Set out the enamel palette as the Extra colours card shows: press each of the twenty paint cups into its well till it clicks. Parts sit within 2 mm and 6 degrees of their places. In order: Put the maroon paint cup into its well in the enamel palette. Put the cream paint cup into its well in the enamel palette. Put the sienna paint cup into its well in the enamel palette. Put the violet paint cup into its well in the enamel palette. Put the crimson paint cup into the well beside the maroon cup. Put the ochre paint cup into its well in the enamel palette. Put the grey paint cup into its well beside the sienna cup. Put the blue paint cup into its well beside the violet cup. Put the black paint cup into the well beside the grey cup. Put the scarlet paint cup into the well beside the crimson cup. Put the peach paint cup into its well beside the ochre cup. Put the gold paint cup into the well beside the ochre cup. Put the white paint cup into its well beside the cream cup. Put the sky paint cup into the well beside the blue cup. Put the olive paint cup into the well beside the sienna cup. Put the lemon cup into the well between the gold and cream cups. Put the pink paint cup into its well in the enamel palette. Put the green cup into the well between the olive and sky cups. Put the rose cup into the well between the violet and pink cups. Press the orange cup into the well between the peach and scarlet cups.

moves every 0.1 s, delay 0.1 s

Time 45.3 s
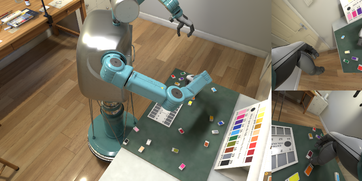C548 R588760485500600500487500599043t515518625i521576626m504576625e544696413 L582704549500600500400500504043t515482624i521424625m504424625e524662616

R499514499499500500500e500503503
R498517499
R500515500t500505500i500497500m500497500
R500511500t500507500i500495500m500495500
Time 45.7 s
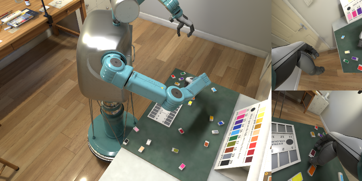C548 R587765484500600499487501599043t515518625i521576626m504576625e544698414 L582704550500600500400500504043t515482624i521424625m504424625e524662616

R500506500i500495500
Rt500505500i500494500m500495500
R500501500t500504499i500497499m500499500
Rt501515496i500490498m500495499
